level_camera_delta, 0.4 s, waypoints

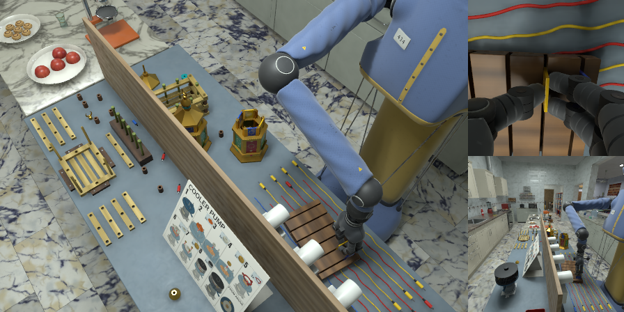R 391 1342 528, 3 100 -5, 46 -5 -89, 0, tips 0 -11 176, 15 10 178, -15 11 177. Base. Camera 2202, 0 83 56, 100 0 0

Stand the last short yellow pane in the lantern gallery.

R500480499500499499500t500510495i500492497m500493497 B500500500
